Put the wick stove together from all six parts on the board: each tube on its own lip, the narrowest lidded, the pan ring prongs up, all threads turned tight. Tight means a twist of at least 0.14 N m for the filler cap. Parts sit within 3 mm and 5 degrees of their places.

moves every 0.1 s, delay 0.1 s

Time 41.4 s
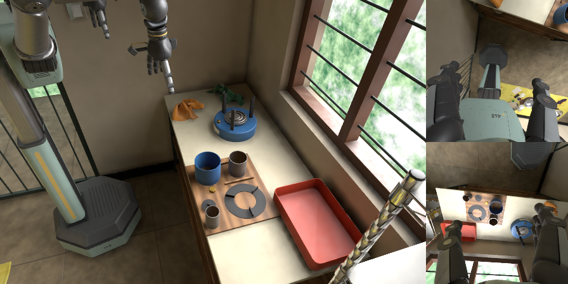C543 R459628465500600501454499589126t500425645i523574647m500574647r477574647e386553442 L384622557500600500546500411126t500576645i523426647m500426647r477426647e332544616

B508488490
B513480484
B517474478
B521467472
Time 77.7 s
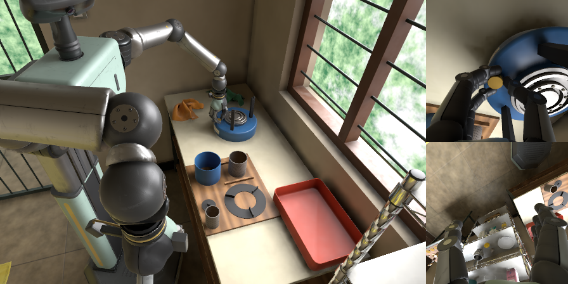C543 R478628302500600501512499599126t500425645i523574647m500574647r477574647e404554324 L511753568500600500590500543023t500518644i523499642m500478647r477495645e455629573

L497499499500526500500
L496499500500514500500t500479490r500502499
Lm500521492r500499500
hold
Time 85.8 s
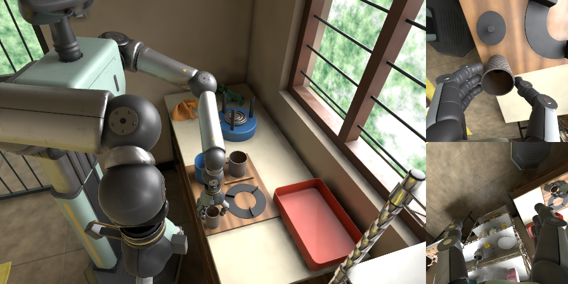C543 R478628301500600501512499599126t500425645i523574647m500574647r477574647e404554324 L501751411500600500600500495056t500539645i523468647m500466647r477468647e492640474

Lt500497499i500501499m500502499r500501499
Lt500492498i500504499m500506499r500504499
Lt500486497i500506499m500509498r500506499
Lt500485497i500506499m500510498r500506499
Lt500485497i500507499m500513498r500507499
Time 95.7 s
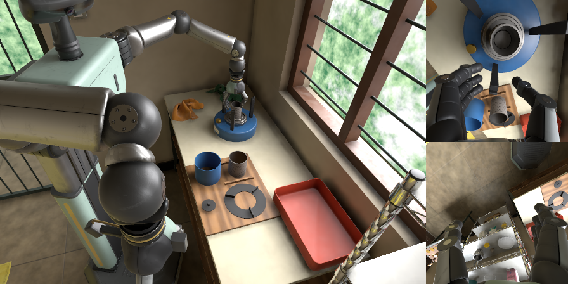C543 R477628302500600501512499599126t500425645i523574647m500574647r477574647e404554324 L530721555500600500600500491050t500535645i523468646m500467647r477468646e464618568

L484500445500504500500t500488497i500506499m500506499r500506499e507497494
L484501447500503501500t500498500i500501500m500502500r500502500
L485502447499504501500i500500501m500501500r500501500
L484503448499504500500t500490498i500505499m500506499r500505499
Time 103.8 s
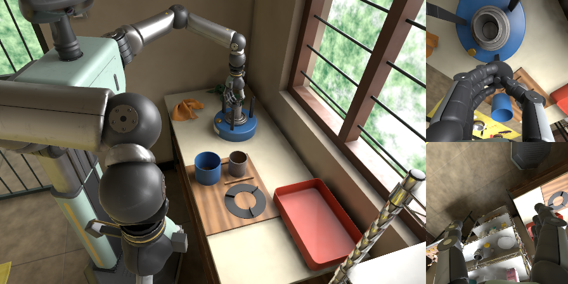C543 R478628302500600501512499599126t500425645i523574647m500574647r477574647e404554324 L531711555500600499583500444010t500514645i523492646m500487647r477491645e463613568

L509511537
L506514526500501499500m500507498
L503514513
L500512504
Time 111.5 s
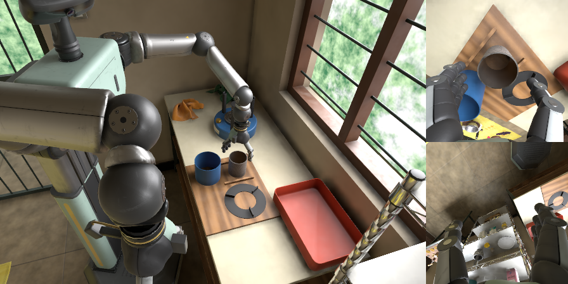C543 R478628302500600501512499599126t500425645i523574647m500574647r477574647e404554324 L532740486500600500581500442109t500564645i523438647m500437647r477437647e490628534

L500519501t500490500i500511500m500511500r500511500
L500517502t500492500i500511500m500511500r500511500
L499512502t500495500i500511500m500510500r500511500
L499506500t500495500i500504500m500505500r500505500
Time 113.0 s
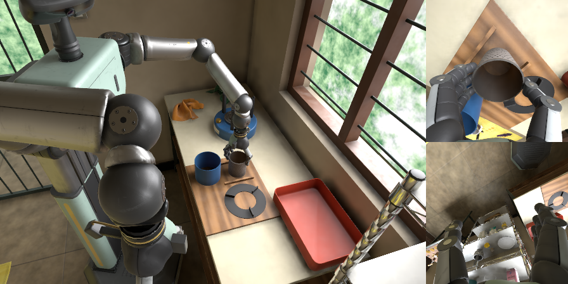C543 R478628302500600501512499599126t500425645i523574647m500574647r477574647e404554324 L532748486500600500581500441082t500552645i523457647m500452646r477458647e490633531

L499493501i500507500m500513500
L499484501t500487500i500506500m500512500r500505500
L499471502500497500500t500488500
L499459505500495500500r500504500
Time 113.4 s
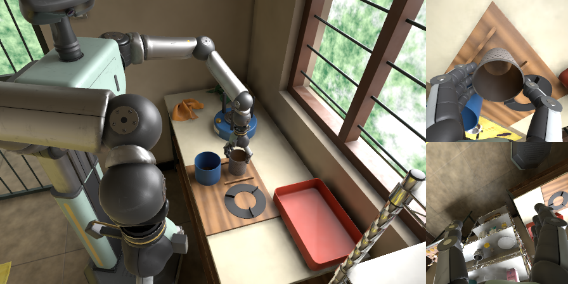C543 R478628302500600501512499599126t500425645i523574647m500574647r477574647e404554324 L532744486500600500581500442082t500552645i523457647m500453647r477458647e490632532

L500451511500493500500m500511500
L499450518500493500500
L500451525500492500500e490473522
L500454531500492501500e487473523
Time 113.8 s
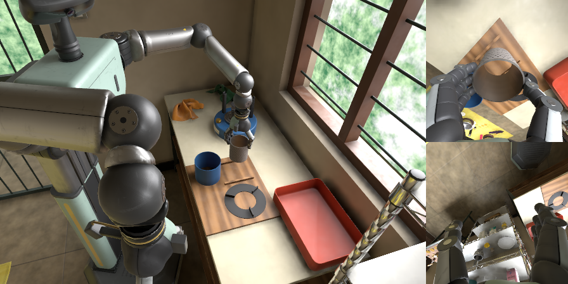C543 R478628302500600501512499599126t500425645i523574647m500574647r477574647e404554324 L533723491500600500587500451082t500552645i523457647m500453647r477458647e487622540

L500458537500492501500e485473522
L500463541500492501500e483475522
L501467544500492500500e482476520
L500471547500492500500e481480519
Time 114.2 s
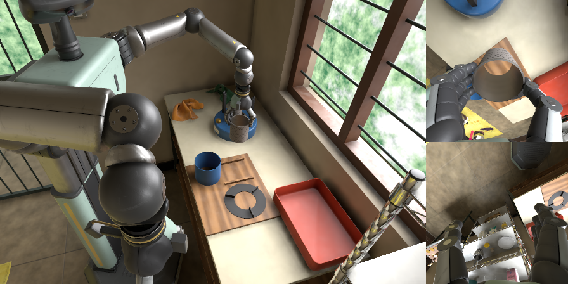C543 R478628302500600501512499599126t500425645i523574647m500574647r477574647e404553324 L533706508500600500592500462082t500552645i523457647m500453647r477458647e480610551

L500474549500493500500e481488519
L501478551500492500500e483494517
L501482552501492500500e484496515
L501484553501492500500e486497512
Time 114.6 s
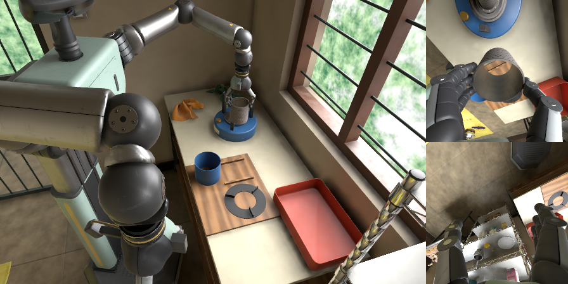C543 R477628302500600501512499599126t500425645i523574647m500574647r477574647e404554324 L534696529500600499596500473082t500553645i523457647m500453647r477458647e471604560

L501487553500492500500e488499510
L501491553500492500500e490499508
L501494553501493500500
L500499553501493500500
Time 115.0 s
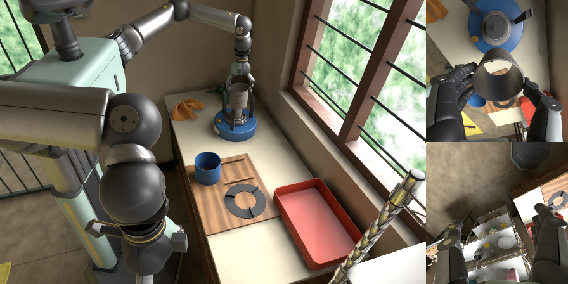C543 R478628302500600501512499599126t500425645i523574647m500574647r477574647e404554324 L535691553500600499599500485082t500553645i523457647m500453647r477458647e464603566

L500505547500493500500
L500511540501493500500
L500513524
L500512508500498499500
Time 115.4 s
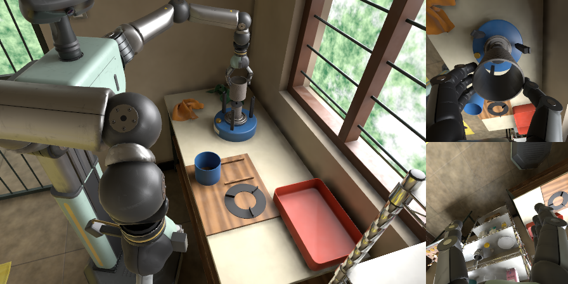C543 R478628302500600501512499599126t500425645i523574647m500574647r477574647e404554324 L535694572499600500600501495082t500553645i523457647m500453647r477458647e464606567

L499506500500499499500
L498501499
hold
hold
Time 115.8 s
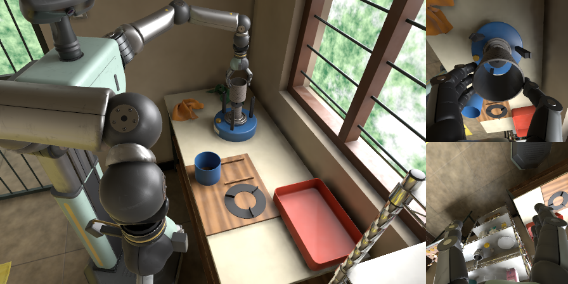C543 R478628302500600501512499599126t500425645i523574647m500574647r477574647e404554324 L535697573500600500600500496082t500553645i523457647m500453647r477458647e464607567

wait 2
L499498498
hold
L498498498
hold
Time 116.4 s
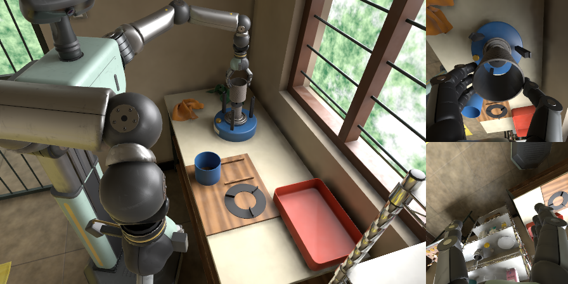C543 R478628302500600501512499599126t500425645i523574647m500574647r477574647e404554324 L536697573500600500600500496082t500553645i523457647m500453647r477458647e464607567

hold
hold
L498503500
L498509501
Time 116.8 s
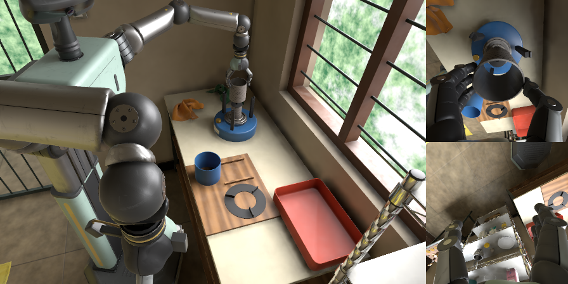C543 R478628302500600501512499599126t500425645i523574647m500574647r477574647e404554324 L535697573500600500600500496082t500553645i523457647m500453647r477458647e464607567

L498519501
L498527500
L498536499
L499540499
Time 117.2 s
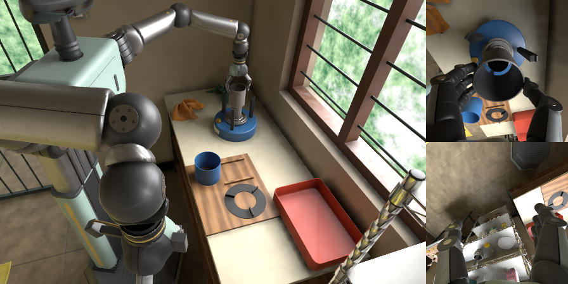C543 R478628302500600501512499599126t500425645i523574647m500574647r477574647e404554324 L535708573500600500600500496082t500553645i523457647m500453647r477458647e464611567

L499537500
L499529500
L498519500
L498511500
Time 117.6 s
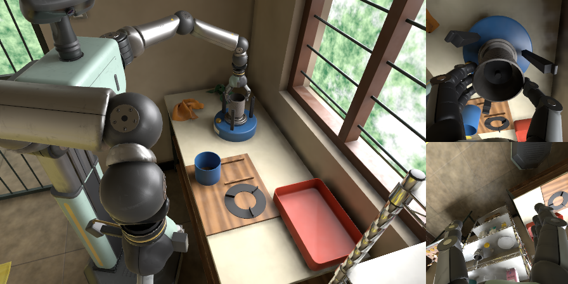C543 R478628302500600501512499599126t500425645i523574647m500574647r477574647e404554324 L535723573500600500600500496082t500553645i523457647m500453647r477458647e467618565

L498504499
L499500499
L499499500
hold
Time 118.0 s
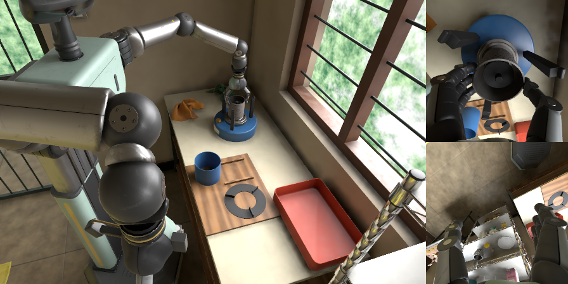C543 R478628302500600501512499599126t500425645i523574647m500574647r477574647e404554324 L535725573500600500600500496082t500553645i523457647m500453647r477458647e468619564

hold
L498500499
L498502499
L498503499
L499504499
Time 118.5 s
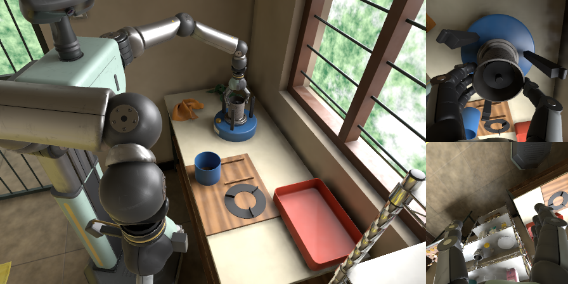C543 R478628302500600501512499599126t500425645i523574647m500574647r477574647e404554324 L535726573500600500600500496082t500553645i523457647m500453647r477458647e468620564

L499504499
L499504500
L499503500
L498503500
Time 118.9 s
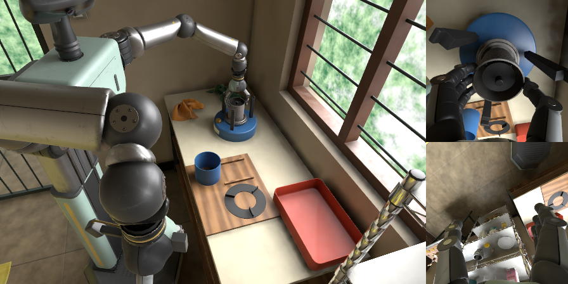C543 R478628302500600501512499599126t500425645i523574647m500574647r477574647e404554324 L535729573500600500600500496082t500553645i523457647m500453647r477458647e469621564

L498504499
L499504499
L498498500
L498498500
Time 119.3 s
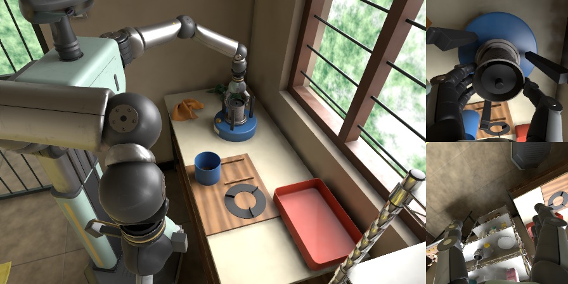C543 R477628302500600501512499599126t500425645i523574647m500574647r477574647e404554324 L535730573500600500600500496082t500553645i523457647m500453647r477458647e469622563

hold
hold
hold
hold
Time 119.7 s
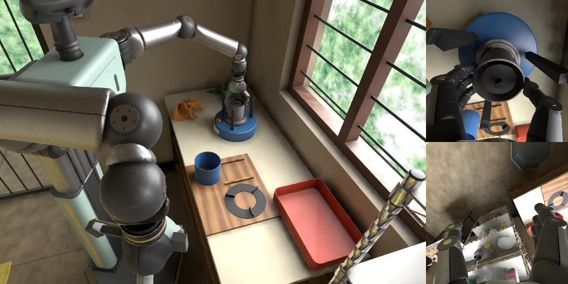C543 R478628302500600501512499599126t500425645i523574647m500574647r477574647e404554324 L535730573500600500600500496082t500553645i523457647m500453647r477458647e469622563

Lt500490501i500505500m500509500
Lt500496500i500502500m500503500r500501500
Lt500501500i500499500m500499500r500499500
hold
L499493499t500501500i500499500m500499500r500499500
L498486498i500499500m500499500r500499500
L496481492t500502500i500497500m500497500r500497500
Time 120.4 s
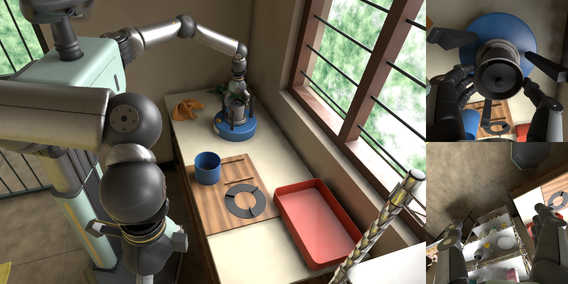C543 R478628302500600501512499599126t500425645i523574647m500574647r477574647e404554324 L535728573500600500600500496086t500555645i523456647m500451647r477457647e469621564

L492480484t500506500i500491500m500494500r500492500
L487483470t500508500i500487500m500491500r500486500
L481488459500501500500t500509500i500486500m500489500r500485500
L479492452t500510500i500487500m500488500r500485500
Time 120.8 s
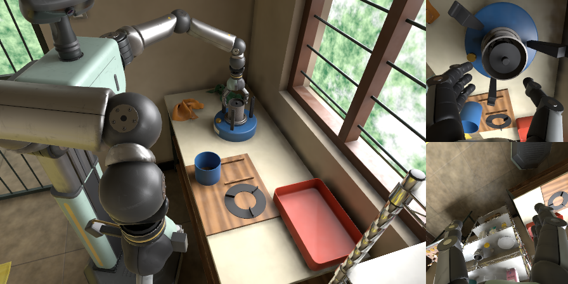C543 R478628302500600501512499599126t500425645i523574647m500574647r477574647e404554324 L531721563500600500600500495098t500560645i523447647m500445647r477448647e464617568

L478495449t500509500i500488500m500488500r500487500
L478497449500501501500t500509500i500489499m500491500r500489499
L478499450t500508500i500492500m500493500r500489499e505498496
L478501450i500493500m500494500e509498493
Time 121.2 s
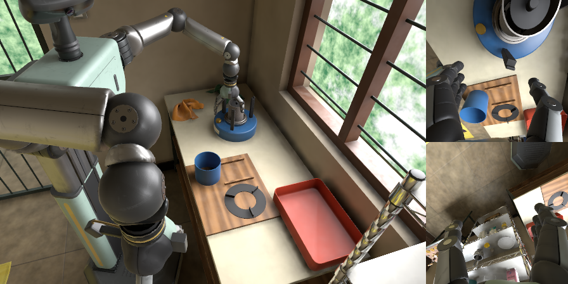C543 R477628302500600501512499599126t500425645i523574647m500574647r477574647e404554324 L522719541500600501600500494122t500570645i523432647m500431647r477432647e460617570

L479502451t500504500i500495500e511498493
L479502450499501500500
L478503449
L478505451500501501500
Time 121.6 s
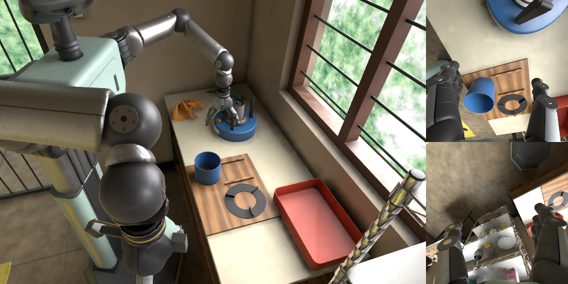C543 R478628302500600501512499599126t500425645i523574647m500574647r477574647e404554324 L513720520501600500600499493126t500575645i523426647m500426647r477426646e465616567

L478506451
L479508451
L479509452499501500500e526504473
L478511451
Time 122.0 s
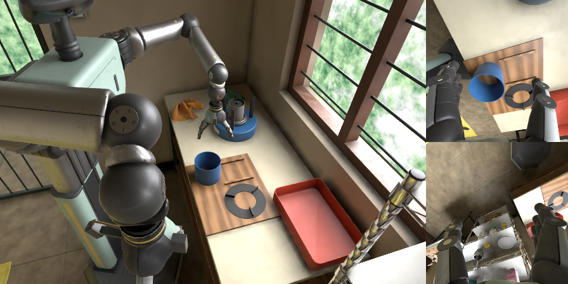C543 R478628302500600501512499599126t500425645i523574647m500574647r477574647e404554324 L504724498500600501600500492126t500576645i523426647m500426647r477426646e474619559

L481513455500501500500
L484517463
L488520473
L493519487
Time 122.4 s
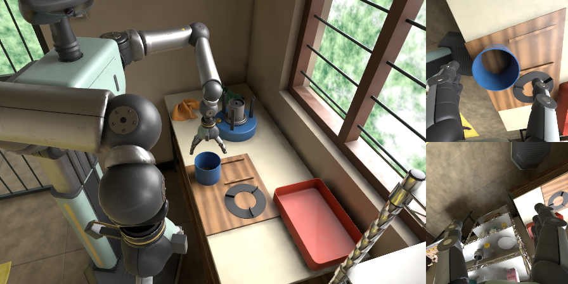C543 R478628302500600501512499599126t500425645i523574647m500574647r477574647e404554324 L497731479500600501600500491126t500576645i523426647m500426647r477426646e485623545

L497515497
L499507501
L499502502
hold
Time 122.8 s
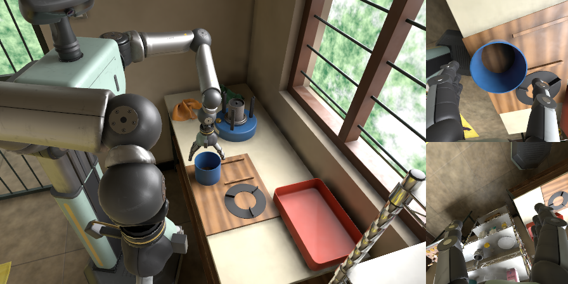C543 R478628302500600501512499599126t500425645i523574647m500574647r477574647e404554324 L496736477500600500600500491126t500576645i523426647m500426647r477426646e487627541

hold
hold
hold
hold
hold
